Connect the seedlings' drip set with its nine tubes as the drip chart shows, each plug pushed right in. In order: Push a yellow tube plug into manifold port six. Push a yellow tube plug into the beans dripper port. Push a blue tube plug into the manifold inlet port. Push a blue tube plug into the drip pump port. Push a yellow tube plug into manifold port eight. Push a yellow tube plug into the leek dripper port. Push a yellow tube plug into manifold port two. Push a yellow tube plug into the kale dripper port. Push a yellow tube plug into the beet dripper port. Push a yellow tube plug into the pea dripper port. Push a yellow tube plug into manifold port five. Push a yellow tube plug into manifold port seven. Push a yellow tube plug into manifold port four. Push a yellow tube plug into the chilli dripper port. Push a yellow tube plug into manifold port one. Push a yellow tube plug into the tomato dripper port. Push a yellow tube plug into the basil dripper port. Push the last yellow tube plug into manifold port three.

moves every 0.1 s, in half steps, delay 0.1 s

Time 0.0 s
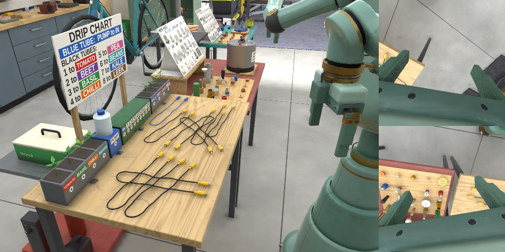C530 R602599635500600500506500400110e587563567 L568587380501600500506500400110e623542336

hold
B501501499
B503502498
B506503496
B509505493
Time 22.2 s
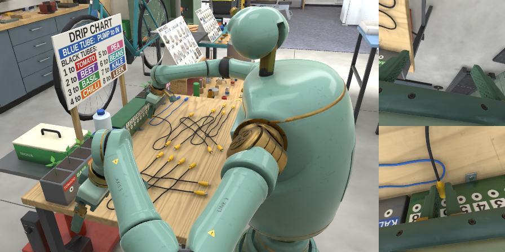C530 R453665560471595510469500405012e540611568 L437636382460591513468500405110e494604315

hold
hold
R498498499
R496498500
R492496503500498500500
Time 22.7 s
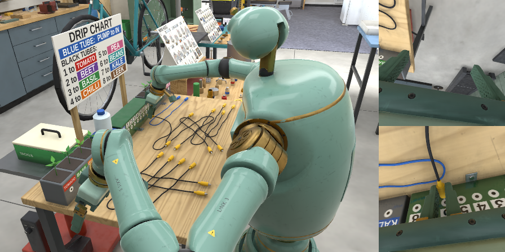C530 R452665560471595510469500405012e540611568 L437636382460591513468500405110e494604315

R490496504
R490498504
R488500504
R485498505
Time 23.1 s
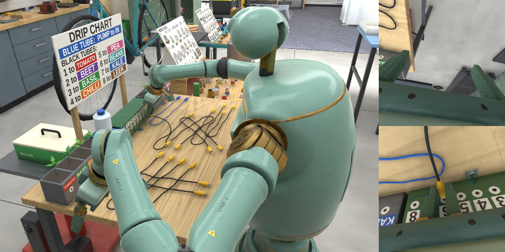C530 R450665561471595509470500405013e538611567 L437636382460591513468500405110e494604315

R480500507
R482500508
R484500507
hold
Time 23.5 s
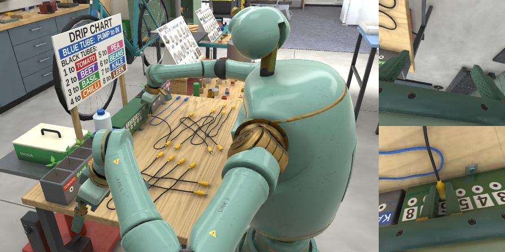C530 R448665562472596509470500405012e536611565 L438636382460591514468500405110e494604315

hold
R494500504
R497500503
R500500500
R502500501 L500500500
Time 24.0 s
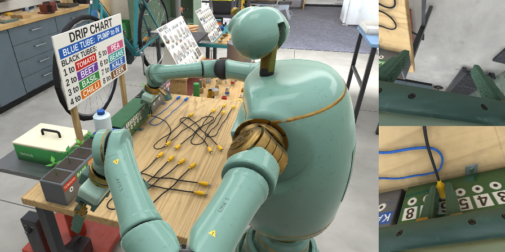C530 R448665562472596509470500405012e535611565 L437636382460591514468500405110e494604315

hold
hold
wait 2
R503502499
hold
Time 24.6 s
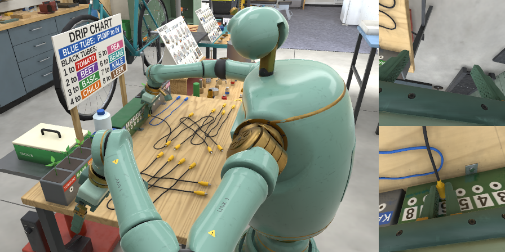C530 R448665562471595509470500405012e536611566 L437636382460591513468500405110e494604314

hold
R503502499499500497510
R504502500499500497508
R502500501500500500500
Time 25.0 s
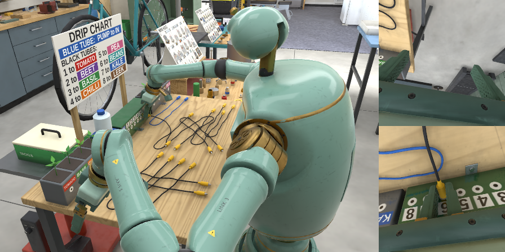C530 R448665562471595509470500405023e536611566 L437636382460591513468500405110e494604314

hold
R503492499
R503484499
R509470499500502500500
